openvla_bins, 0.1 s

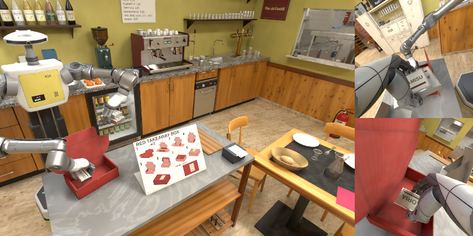R -528 310 1124, -19 78 60, 68 -33 65, 52, tips 13 16 134, 25 84 136, 7 85 135, -11 85 131. L -377 -9 1166, -21 80 56, 49 -41 77, 68, tips 12 -8 134, 25 -92 136, 7 -92 135, -10 -92 131. Base. Camera 1723, 3 -87 -49

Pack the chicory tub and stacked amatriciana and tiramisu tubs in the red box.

128 141 135 128 128 128 91 128 128 128 128 128 128 128 128 128 128 128 128 128 128 128 128 128 128 129 128 128 128 128 128 128 128 128 128 128 128 128 128 128 128
